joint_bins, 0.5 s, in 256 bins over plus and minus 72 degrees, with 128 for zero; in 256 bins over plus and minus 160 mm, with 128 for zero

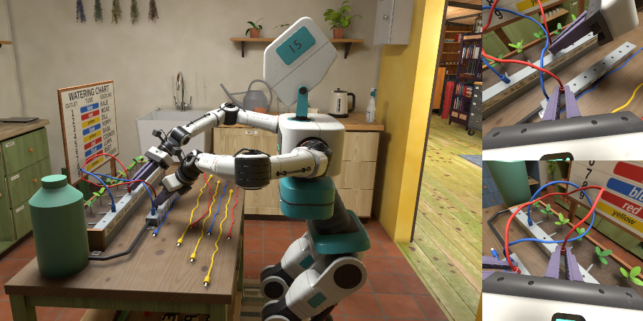R joints 102 12 -107 74 76 -33 38, 680 80 104, 61 49 -62, 63 -78 1, 12. L joints 102 54 -108 115 62 -42 45, 570 141 67, 62 -37 -69, -52 -86 0, 12. Torso joints 234. Base. Camera 242 1375 570, 3 -96 -27, -100 -3 1

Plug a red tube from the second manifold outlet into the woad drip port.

124 128 126 128 122 131 132 0 122 128 127 128 120 131 132 1 128 128 128 128
